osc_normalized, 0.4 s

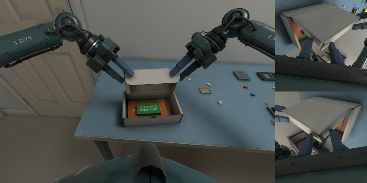R 471 -108 179, -27 65 -71, 33 -63 -70, 42. L 446 72 180, -11 -71 -69, -15 -68 72, 41. Base. Head 4 46. Camera 109 6 458, 69 5 -72, 7 -100 0

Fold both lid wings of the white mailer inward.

[-0.149, -0.029, -0.055, 0.016, -0.133, 0.303, 0.17, -0.151, -0.021, -0.059, 0.028, -0.138, -0.320, 0.20, 0.000, 0.000, 0.000, 0.000, 0.000]
